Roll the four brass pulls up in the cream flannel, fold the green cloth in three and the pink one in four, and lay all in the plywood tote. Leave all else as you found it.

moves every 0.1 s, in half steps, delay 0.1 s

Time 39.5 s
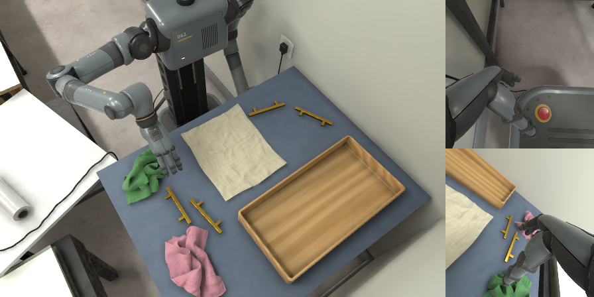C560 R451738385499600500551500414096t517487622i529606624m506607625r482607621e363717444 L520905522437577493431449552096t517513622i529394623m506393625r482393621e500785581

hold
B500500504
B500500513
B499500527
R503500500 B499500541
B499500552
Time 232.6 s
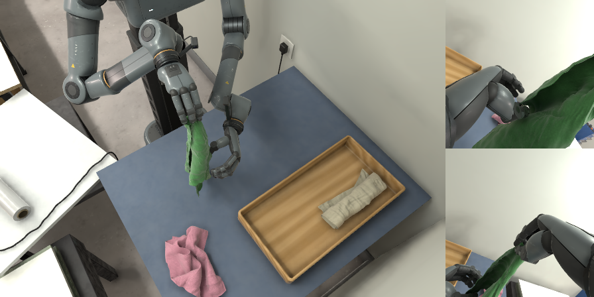C560 R478673375523581446531441425000t516545621i524556624m506557623r487553621e388702425 L487722367423514438437500578032t517477623i526429624m506429625r485429621e508714505

hold
hold
L499500501t500498500i500501500m500503500r500502500
Lt500497500m500502500r501506500
L497500503t501489498i500506499m500504499
Lt500497500i500504500m500504500r500503500
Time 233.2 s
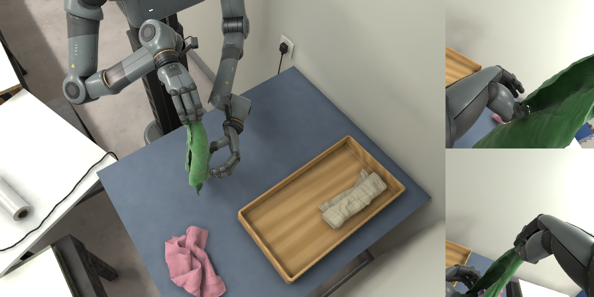C560 R478673375523581446531441425000t516545621i524556624m506557623r487553621e388702425 L487722367423514438437500578028t517475623i526430624m506431625r486432621e508714505

L497498503t499498501i500504501m500505500r500502500
L497498503t499500501i500503500m500504500r500504500
L497500503t500498501i500504500m500504500
L497500503t500498500m500501500r500505500
Lt501490497i499506499m500503499r500505500
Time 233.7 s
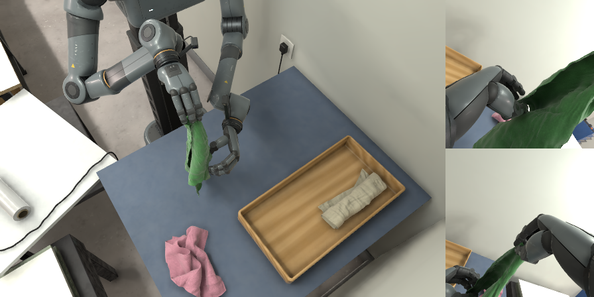C560 R478673375523581446531441425000t516545621i524556624m506557623r487553621e388702425 L486722368423514438437500578016t517470624i525437625m506437625r486438621e507714506

L497500503t500496500i500503500m500504500
Lt500497500i500504500m500505500
L497500503i500503500r500504500
Lt500497500i500504500m500505500r500505500
L497500503i500504500m500505500r500505500
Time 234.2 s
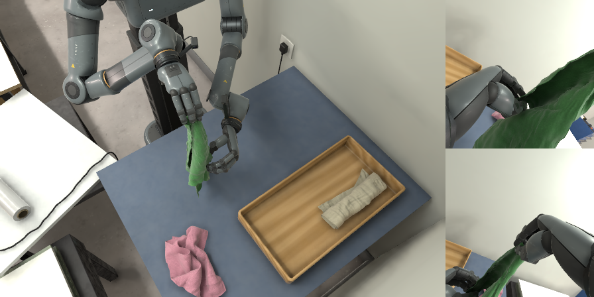C560 R478673375523581446531441425000t516545621i524556624m506557623r487553621e388702425 L486722368423514438437500578006t517465623i524443624m506443624r487444621e506714506

Lt500496500i500504500m500505500r500505500
Lt500497500i500504500m500505500r500505500
Lt500497500i500504500m500505500r500505500
Lt500496500i500505500m500505500
Lt500495500i499506499m500505499
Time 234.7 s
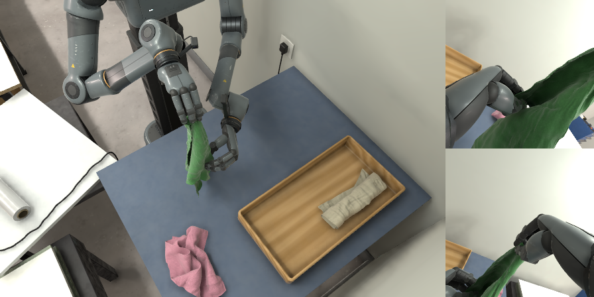C560 R478673375523581446531441425000t516545621i524556624m506557623r487553621e388702425 L486722369423514438437500578000t517463624i524447625m506449625r487451621e506714507

Lt500496499i500505499m500502499
Lt501485495i499509497m500506497
Lt503475490i499515494m500509496
Lt504470487i499517492m500510495
hold
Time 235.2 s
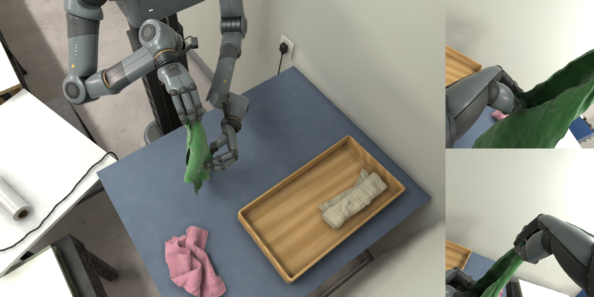C560 R478673375523581446531441425000t516545621i524556624m506557623r487553621e388702425 L486722369423514438437500578000t517462624i524448625m506451625r487452621e506714507

hold
hold
hold
hold
hold
L512494508502498494500
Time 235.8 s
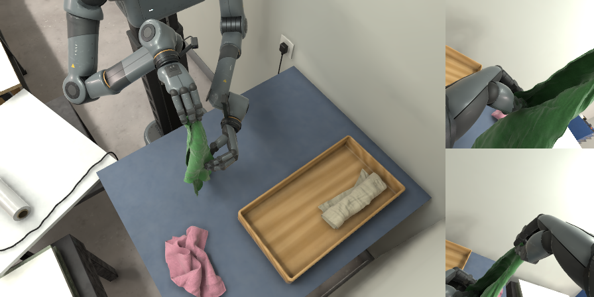C560 R478673375523581446531441425000t516545621i524556624m506557623r487553621e388702425 L486722369423514438437500578000t517462624i524448625m506451625r487452621e506714507

L524486516505498488500
L534478525509496484500
L543472530510496480500e509504526
R499500501500498500500 L543468533513496477500e533500526
R499500501 L543470533513496477500e551496524
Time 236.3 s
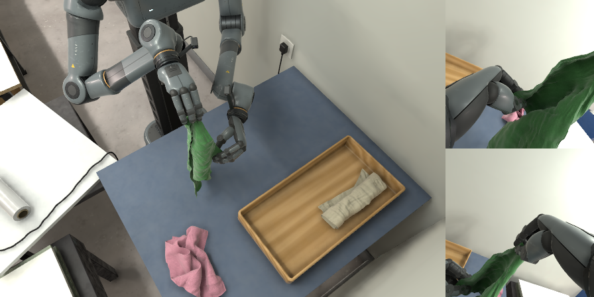C560 R478673375523581446531441425000t516545621i524556624m506557623r487553621e387702425 L494718375428529438435503576000t517461624i524447625m506451625r487452621e508715513

L540468530511496478500e553494518
L534466528511496478500e545492513
L531466528511496475500e529492510
L530464527510496474500e515496508
R499502501501500501500 L527464527508496475500
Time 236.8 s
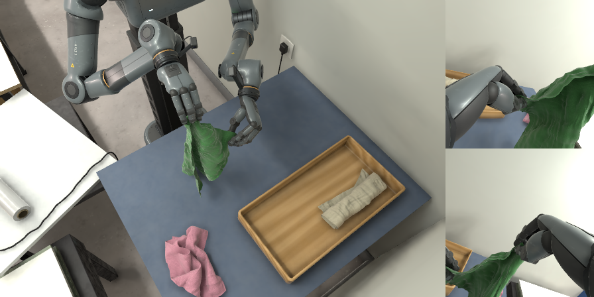C560 R478673375523581446531441425000t516545621i524556624m506557623r487553621e387702425 L505709383440552439433509574000t517461624i524447625m506451625r487452621e518714517

R499504501503500503500 L527462527507496474500
L526460525507496474500
R503504500501500501500 L524460527507494474500
R501506499504500501500 L521458527507494474500
R500506500 L518458524507496474500
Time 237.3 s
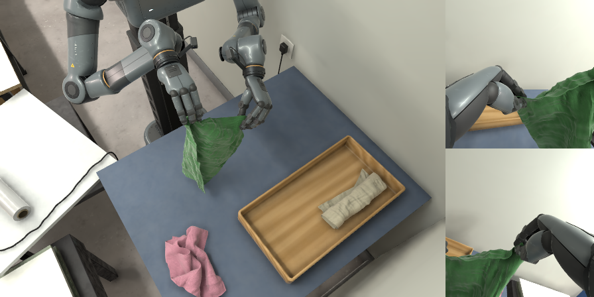C560 R478674376522583448532443424000t516545621i524556624m506557623r487553621e388702425 L513699391458569441433520572000t517461624i524447625m506451625r487452621e524712517

R499504501501500501500 L515460522507496474500
R500506500501500501500 L515460522507496474500
R500506500504500501500 L514460520507496474500
R500506500504500501500 L512462519505496473500
R503506500503500503500 L511462518504496471500
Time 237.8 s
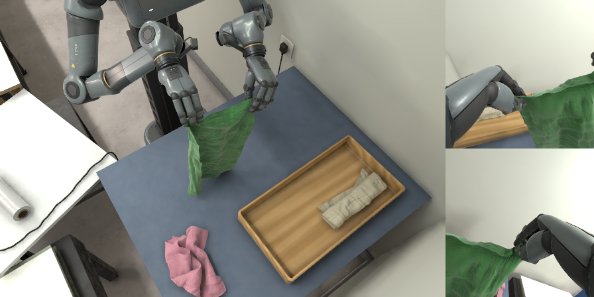C560 R478676376521584451533446422000t516545621i524556624m506557623r487553621e388702425 L518688397479581445437532571000t517461624i524447625m506451625r487452621e531708513

R504506501503500503500 L509464516504496474500
R503506503504500501500 L509466514503496476500e526482483
R503506503504500501500 L506470511503496479500e523482483
L503478508502496483500
R501502501501500501500 L503484505501498487500
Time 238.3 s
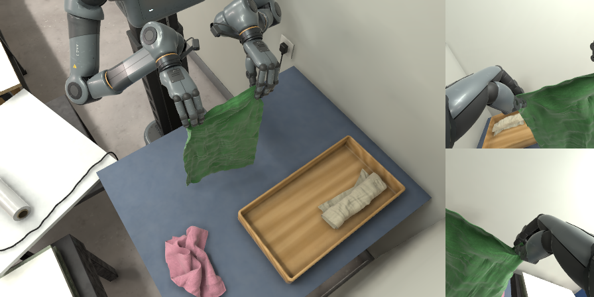C560 R479677376520586453534449421000t516545621i524557624m506557623r487553621e390703425 L521679401501585447443544570000t517461624i524447625m506451625r487452621e536704509

L500492503
hold
R500500500
hold
hold
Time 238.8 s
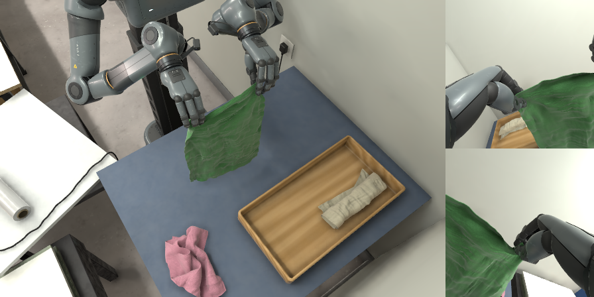C560 R479678376519587454534450420000t516545621i524557624m506557623r487553621e390703425 L521678402504585448445546570000t517461624i524447625m506451625r487452621e537703509

hold
hold
hold
hold
hold
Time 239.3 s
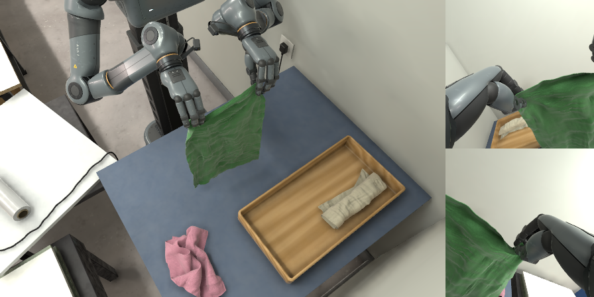C560 R479678376519587454534450420000t516545621i524557624m506557623r487553621e390703425 L521678402504585448445546570000t517461624i524447625m506451625r487452621e537703509

hold
hold
hold
hold
hold
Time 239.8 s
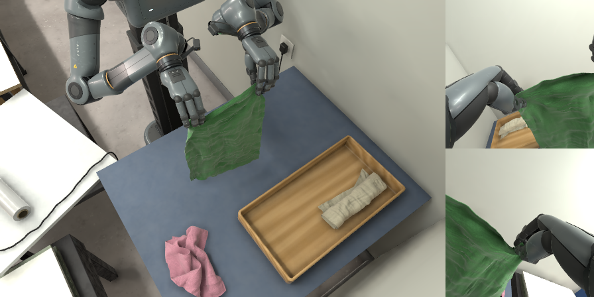C560 R479678376519587454534450420000t516545621i524557624m506557623r487553621e390703425 L521678402504585448445546570000t517461624i524447625m506451625r487452621e537703509

hold
hold
hold
R500504500504498496500 L500498500501500499500
R501510501508498491500 L500496500501498496500
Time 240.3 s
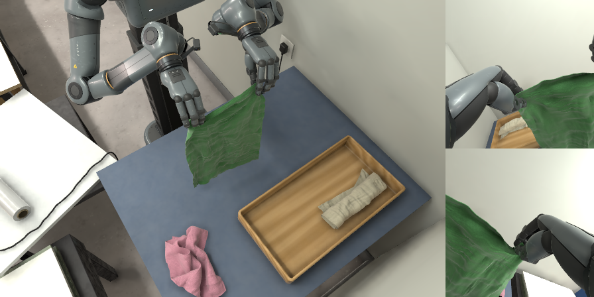C560 R479678376520587454534450420000t516545621i524557624m506557623r487553621e390703425 L521678402504585448445546570000t517461624i524447625m506451625r487452621e537703508

R501518501513498485500 L499494499501498493500
R503522500516496482500 L499494499501500493500
R504524501517496481500 L499494501501500493500
R506524502519496482500 L499494501504500493500
R507524504519496482500e490512526 L499494499504500493500
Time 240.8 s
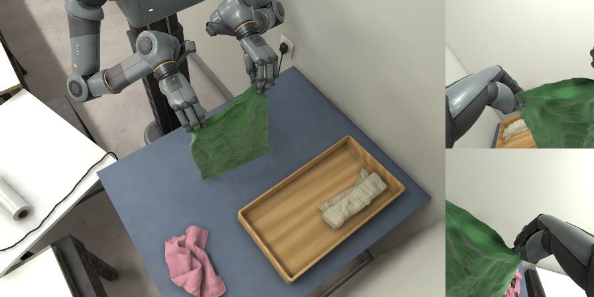C560 R480683377535588468529457414000t516545621i524557624m506557623r487553621e388707433 L521676402510586449447548570000t517461624i524447625m506451625r487452621e538702506

R507526504517496481500 L499494499502500491500
R507526504517496481500 L499494499502500491500
R507526504517496481500 L499494501501500493500
R509526505517494481500 L499494501501500493500
R510528506517494481500 L500492500502500491500
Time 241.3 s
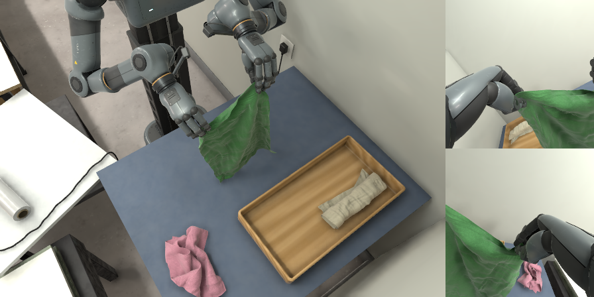C560 R483690378550585483526467409000t516545621i524557624m506557623r487553621e386710439 L521675401516586451450550571000t517461624i524447625m506451625r487452621e539700504

R513530506516494479500 L499492499502500491500
R515530508516494479500 L499494499502500491500
R515530508516494482500 L500494500502500491500
R516528509516492482500 L499492501502500491500
R518528510517492481500 L499492501502498491500
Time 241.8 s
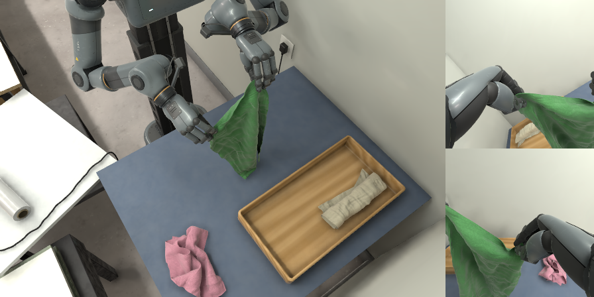C560 R488699381567574501527478406000t516545621i524557624m506557623r487553621e384713449 L521673401524585453455552572000t517460624i524447625m506451625r487452621e540698501

R516528509516494479500 L500494500502498491500
R519528509516494479500 L499496499501500493500
R520526510517494481500 L497496500501500493500
R520524510516492479500 L499496501502500491500
R522524511516492479500 L500496500502500491500
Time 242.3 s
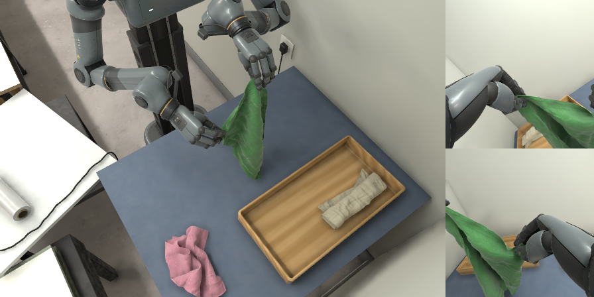C560 R493705384578561515529487405000t516545621i524557624m506557623r487553621e384714454 L521672401530584455458554573000t517460624i524447625m506451625r487452621e541696500

R522524511516492479500 L499496499502500494500
R523522513513492479500 L499496499502502494500
R525520514513492479500 L499498499502502494500
R526520515514492481500 L499498501502500494500t503473488
R525518514514494481500 L499498501501500496500
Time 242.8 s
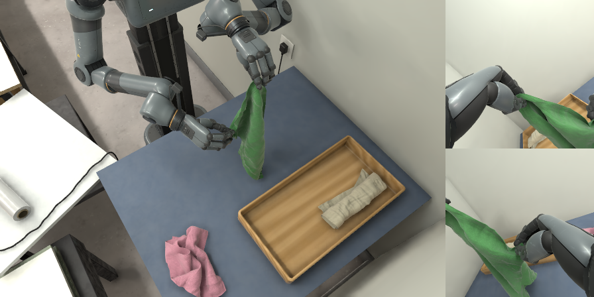C560 R500711389587539530535494407000t516545621i524556624m506557623r487553621e384714455 L521671401536583457462555575000t517460624i524447625m506451625r487452621e542695498

R522516514512494484500 L500498500501500496500
R519512512509496487500 L500498500
R513508506506496490500 L500498500501500499500
R506504505 L500500500501500499500
hold
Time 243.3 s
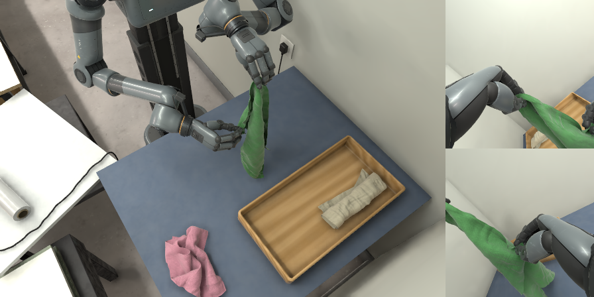C560 R506714392590524537539498408000t516545621i524556624m506557623r487553621e384714452 L521670401538582458464555575000t517460624i524447625m506451625r487452621e542694497

hold
L499498501
hold
hold
Rt504516493i499488496m500494498
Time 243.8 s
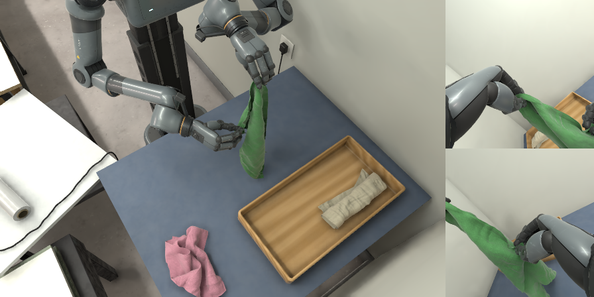C560 R506715392590524538539498408000t516545621i524556624m506557623r487553621e384714453 L521670401539582458464555575000t517460624i524447625m506451625r487452621e542694497

Rt503512495i499491497m500496499
Rt503510496i499492497
Rt502504498i500495498m500498499r500502500
Rt501495501i500501500m500501500r500505500
Rt501489503i500503501m500503501r499507500
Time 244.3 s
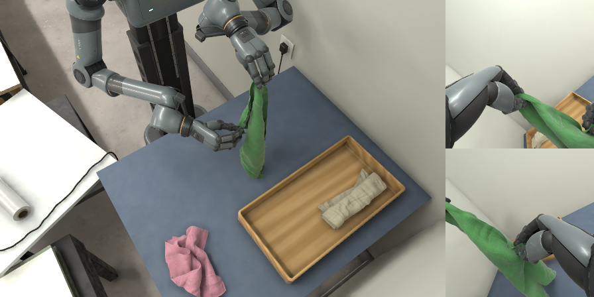C560 R506715392590524537539498408000t516544621i524557624m506557624r487554621e384714453 L521670401538582458464555575000t517460624i524447625m506451625r487452621e542694497

Rt501489503i500504501
hold
Rt500495500i500504500m500503500r500503500
Rt500496500i500504500m500504500r500503500
R499500499m500503500r500503500
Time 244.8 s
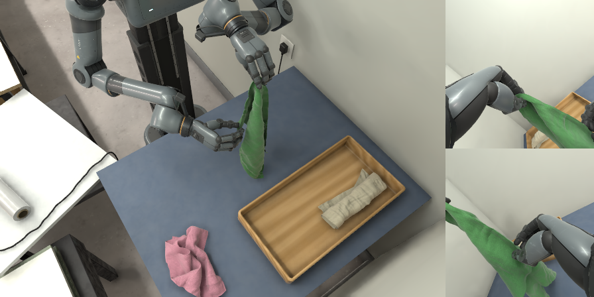C560 R506715392590524537539498408013t517532624i525561625m506561625r486562621e384714453 L521670401538582458464555575000t517460624i524447625m506451625r487452621e542694497

hold
Rt500497500i500503500m500503500r500503500
Rt500497500i500503500m500504500r500504500
Rt500497500m500503500
hold
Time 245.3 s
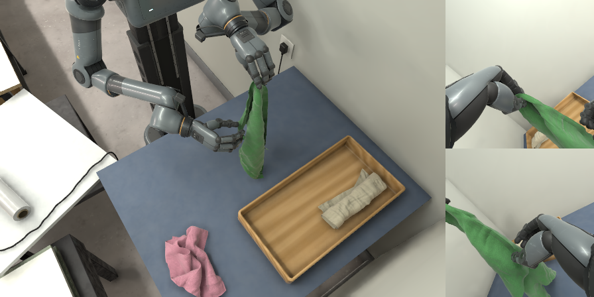C560 R505715392590524537539498408021t517528624i525566625m506566625r486566621e384714452 L521670401538582458464555575000t517460624i524447625m506451625r487452621e542694497

R499500499t500497500i500503500m500502500r500502500
Rt500496500i500504500m500504500r500503500
R496500499t500497500i500503500m500503500
R491500498t500495500i500505500m500505500r500505500
R488500495t500497500i500502500m500502500r500503500
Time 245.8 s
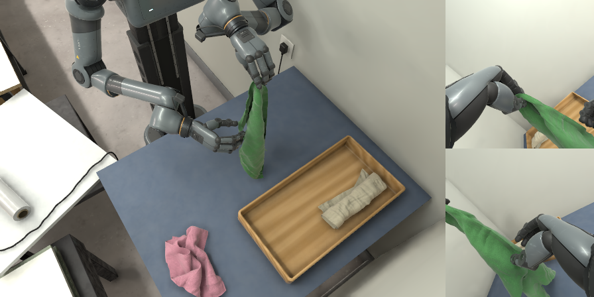C560 R505715391590524538539498408030t517524624i526570625m506570625r485570621e383713452 L521670401538582458464555575000t517460624i524447625m506451625r487452621e542694497

R486500495t500493500i501506500m500506500r499507500
R483500493t500498500i500502500m500502500r500502500
R481500491t500493500i501507500m500507500r499506500
R480500493t500498500i500502500m500502500r500501500
R481500494t500494500i501506500m500506500r499506500
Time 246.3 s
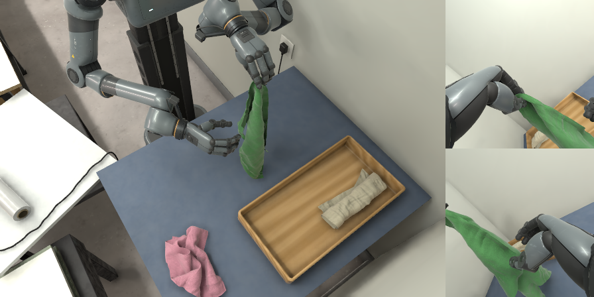C560 R500715389590524537539498408044t517517624i526577625m506577625r485577621e378712450 L521670401538582458464555575000t517460624i524447625m506451625r487452621e542694497

R481500494t500498500i500502500m500502500r500502500
R481500494t500495500i500505500m500505500r500505500
R483500493t500498500i500502500m500502500r500502500
R484500494t500496500i500504500m500504500r500504500
R484500494
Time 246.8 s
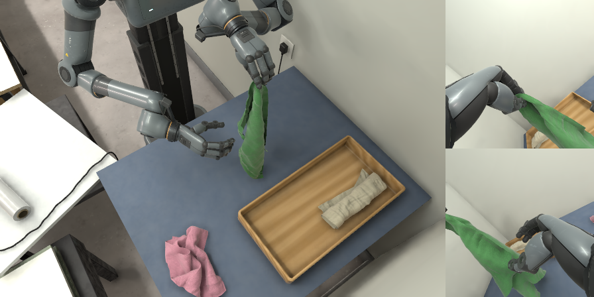C560 R495715387590524537539498408053t517512624i527582625m506582625r484582621e373709449 L521670401538582458464555575000t517460624i524447625m506451625r487452621e542694497

R488498495t500497500m500503500r500503500
R491498498i500501500
hold
hold
hold
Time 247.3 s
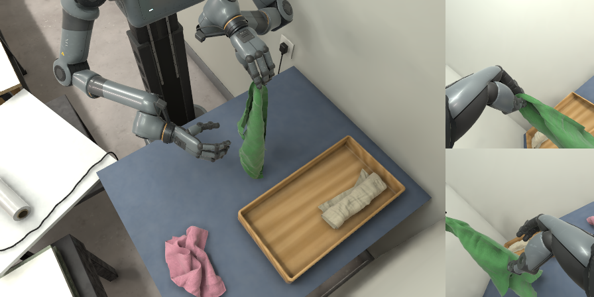C560 R493714386590524537539498408059t516509624i527584625m506585625r484585621e372708449 L521670401538582458464555575000t517460624i524447625m506451625r487452621e542694497

hold
hold
R500500500
hold
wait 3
R505498494501494501500r500499500
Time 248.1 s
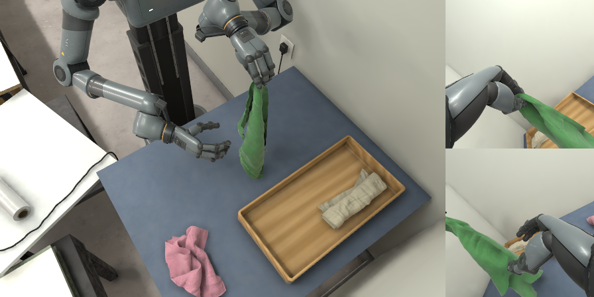C560 R493714386590524538539498408059t516509624i527584625m506585625r484585621e372708448 L521670401538582458464555575000t517460624i524447625m506451625r487452621e542694497

R509494487503488500500t500503500i500498500m500497500r500498500e493478448
R514490481501482499500t501504500m500499500r500497500 Le506496500
R518486476501476499500t501512499i500494499m500497499r500495500
R521482479503474500500t500503500i500496500m500496500
R522480487503472500500t500504500i500497500m500497500r500495500
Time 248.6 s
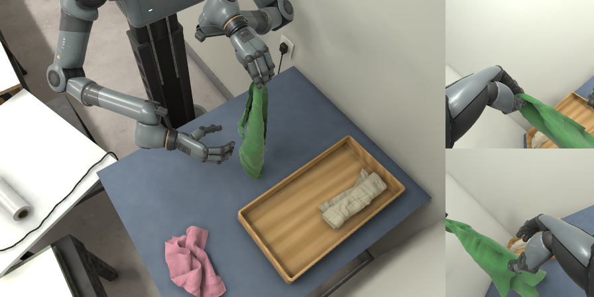C560 R496712383584522550551499414052t517514624i527582625m506583625r484582621e372703435 L521670401539582458464555575000t517460624i524447625m506451625r487452621e543693497

R524482494503472497500t500512498i499492499m500494499
R523484499503474497500t500503500i500495500m500496500r500496500
R523486501503474500500m500495500r500497500
R523486501503472500500t500501500i500499500m500499500r500495500
R523486504501472499500t501512498i499493499m500497499
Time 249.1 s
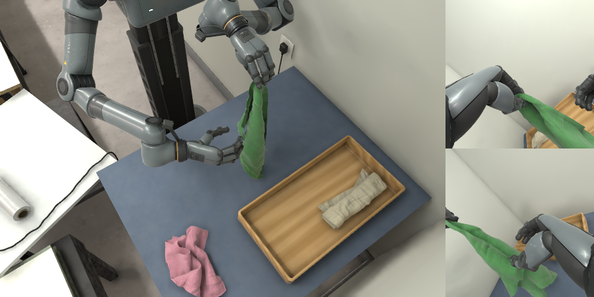C560 R502707382567519572573500432038t517521623i526574624m506576624r485576621e387700422 L521670401539582458464555575000t517460624i524447625m506451625r487452621e543693497

R522486509501476499500t500503500i500496500m500496500r500495500
R521486519501486499500
R520486526t499497501i500499501m500496501r500497500
R520490531i500500501m500501500
R520496534t500507499i500496500m500499500
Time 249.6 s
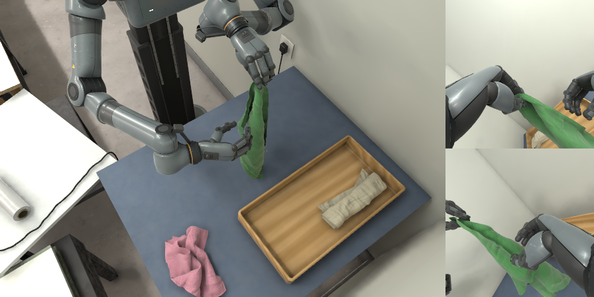C560 R508703387556517581582500443029t517525623i526570625m506571625r485570621e393699420 L521670401538582458464555575000t517460624i524447625m506451625r487452621e543693497

R519500530t500501500i500499500m500498500r500499500
R517504526t500503499i500496499m500498500
R515506519t500497501i500501500m500497500
R511504515i500501500
R503502508
